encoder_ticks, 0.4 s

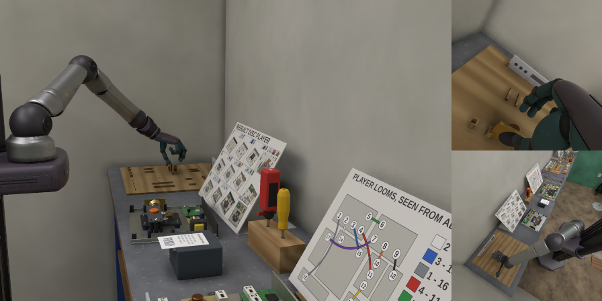R joints -62 66 -16 62 -49 36 97, 567 496 886, 20 0 -98, 98 -2 20, 34, tips 15 23 124, 24 71 125, 6 72 125, -10 40 66, -21 39 60. Torso joints 718. Base. Camera 216 -1545 1368, 27 94 -21, 96 -27 1
1345,2803,1870,2752,1487,2453,3149,34,15,23,124,24,71,125,6,72,125,-10,40,66,-21,39,60,718,0,0,2048

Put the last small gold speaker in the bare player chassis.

1353,2816,1877,2746,1491,2448,3145,34,15,23,124,24,71,125,6,72,125,-10,40,66,-21,39,60,718,0,0,2048
